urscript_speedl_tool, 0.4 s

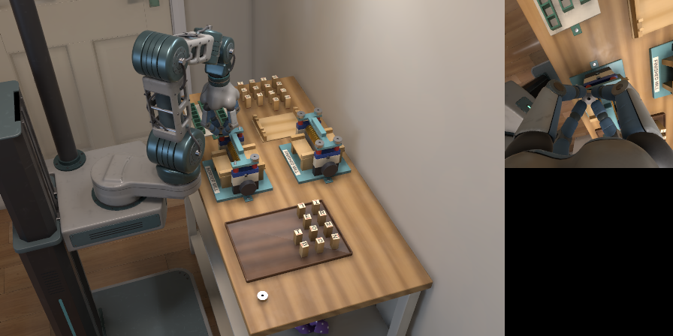R -91 999 1264, 0 100 0, 67 0 -74, 19, tips 0 -19 156, 19 0 156, 0 19 156, -19 0 156. Base. Camera 1141, 0 68 74, 100 0 0

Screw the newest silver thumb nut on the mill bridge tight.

speedl(in_tool([0.000, 0.000, 0.000, 0.01, 0.01, 1.96]), a=5)
rq_move(224)
set_thumb([0.000, -0.027, 0.012])
set_index([0.043, 0.000, 0.020])
set_middle([0.000, 0.043, 0.020])
set_ring([-0.041, 0.000, 0.022])
set_base([0.000, 0.000, 0.000])
